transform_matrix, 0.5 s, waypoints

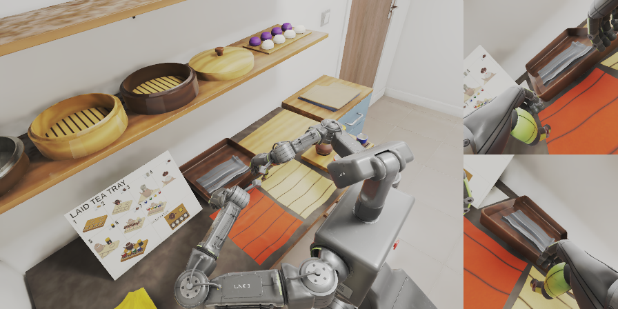R 473 -87 91, 7 -1 -100, 100 -5 7, 30, tips 15 24 124, 21 69 126, 4 70 125, -13 70 122, -28 72 109. L 474 124 81, 9 -3 -100, -98 17 -9, 31, tips 15 -24 124, 21 -70 125, 4 -70 125, -12 -71 121, -28 -73 109. Base. Camera -55 533 939, 56 -50 -66, -73 -67 -11
right matrix: 0.045 0.996 0.075 0.473 0.999 -0.045 -0.006 -0.087 -0.003 0.075 -0.997 0.091; gripper: 0.030; thumb: 0.015 0.024 0.124; index: 0.021 0.069 0.126; middle: 0.004 0.070 0.125; ring: -0.013 0.070 0.122; little: -0.028 0.072 0.109
left matrix: -0.175 -0.981 0.085 0.474 -0.984 0.173 -0.031 0.124 0.016 -0.089 -0.996 0.081; gripper: 0.031; thumb: 0.015 -0.024 0.124; index: 0.021 -0.070 0.125; middle: 0.004 -0.070 0.125; ring: -0.012 -0.071 0.121; little: -0.028 -0.073 0.109
base: 0.000 0.000 0.000

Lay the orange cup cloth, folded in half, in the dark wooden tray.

right matrix: 0.023 1.000 0.020 0.391 0.999 -0.024 0.024 -0.043 0.025 0.020 -1.000 0.046; gripper: 0.032; thumb: 0.015 0.024 0.125; index: 0.021 0.070 0.125
left matrix: -0.179 -0.984 0.020 0.408 -0.984 0.178 -0.022 0.154 0.018 -0.024 -1.000 0.042; index: 0.021 -0.069 0.125; ring: -0.012 -0.070 0.121
